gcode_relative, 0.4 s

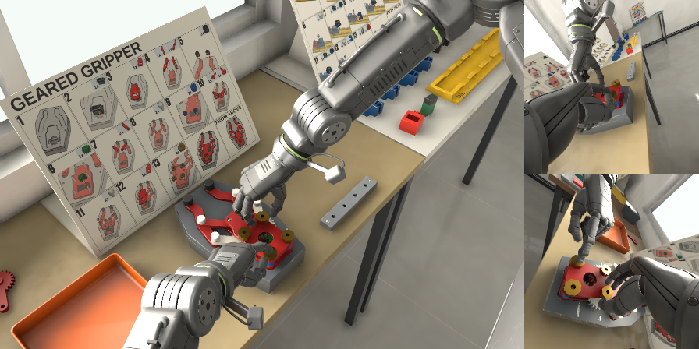R 490 -96 79, 0 0 -100, 56 83 0, 26, tips 13 20 104, 20 59 105, 5 58 105, -8 34 54, -18 33 49. L 428 7 65, -15 -30 -94, -40 89 -22, 0, tips 27 -65 79, 24 -93 102, 4 -33 53, -8 -32 49, -19 -32 46. Base. Camera 200 315 701, 40 -57 -72, -81 -59 1

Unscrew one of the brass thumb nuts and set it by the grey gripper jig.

T1 G91 G1 X-0.9 Y0.8 Z-0.5 A-0.2 B0.5 C-35.9 S25.5
